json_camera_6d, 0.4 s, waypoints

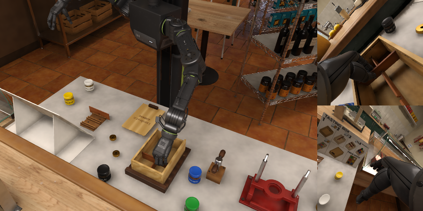R -479 -399 1295, -1 77 64, -72 44 -53, 81, tips 13 -10 103, 18 89 104, 3 90 105, -11 90 102, -24 88 86. L 2 228 1086, 0 76 65, 55 -55 63, 1, tips 13 -32 105, 18 -45 106, 3 -45 105, -10 -44 102, -23 -43 91. Base. Camera 1712, 1 -77 -64
{"right": {"position": [-0.479, -0.399, 1.295], "rotation": [0.689, 0.468, -0.553, -0.724, 0.439, -0.531], "gripper": 0.081, "thumb": [0.013, -0.010, 0.103], "index": [0.018, 0.089, 0.104], "middle": [0.003, 0.090, 0.105], "ring": [-0.011, 0.090, 0.102], "little": [-0.024, 0.088, 0.086]}, "left": {"position": [0.002, 0.228, 1.086], "rotation": [-0.838, -0.357, 0.414, 0.546, -0.548, 0.634], "gripper": 0.001, "thumb": [0.013, -0.032, 0.105], "index": [0.018, -0.045, 0.106], "middle": [0.003, -0.045, 0.105], "ring": [-0.010, -0.044, 0.102], "little": [-0.023, -0.043, 0.091]}, "base": [0.000, 0.000, 0.000]}

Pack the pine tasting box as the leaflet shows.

{"right": {"position": [-0.479, -0.399, 1.296], "rotation": [0.689, 0.467, -0.554, -0.725, 0.439, -0.532], "gripper": 0.081, "thumb": [0.013, -0.010, 0.103], "index": [0.018, 0.089, 0.104], "middle": [0.003, 0.090, 0.105], "ring": [-0.011, 0.090, 0.102], "little": [-0.024, 0.088, 0.086]}, "left": {"position": [0.003, 0.229, 1.090], "rotation": [-0.838, -0.356, 0.414, 0.546, -0.548, 0.634], "gripper": 0.000, "thumb": [0.014, -0.039, 0.102], "index": [0.017, -0.042, 0.105], "middle": [0.003, -0.046, 0.104], "ring": [-0.010, -0.044, 0.102], "little": [-0.023, -0.043, 0.091]}, "base": [0.000, 0.000, 0.000]}
